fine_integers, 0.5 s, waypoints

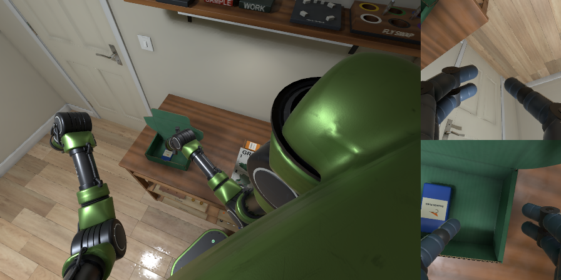R 546 -259 931, 18 -34 -92, -69 -71 13, 70, tips 0 -44 146, 12 43 147, -12 43 147. L 705 81 1130, 39 -10 -92, 24 97 0, 30, tips 0 24 145, 12 -23 146, -12 -23 146. Base. Head -41 57. Camera 86 -47 1772, 40 -36 -84, -66 -75 0
54586,-25874,93099,26573,-10417,4305,6955,0,-4399,14573,1152,4272,14656,-1151,4261,14678,70548,8123,113040,3228,27099,-726,2981,0,2403,14493,1151,-2283,14636,-1152,-2292,14629,0,0,0,-7205,10007

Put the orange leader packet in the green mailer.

45500,-44689,93260,27267,-5007,1383,6925,0,-4380,14594,1152,4253,14656,-1151,4297,14682,70600,8135,113014,3223,27097,-728,3033,0,2499,14488,1152,-2238,14635,-1152,-2328,14639,7,15,3,-7203,10007
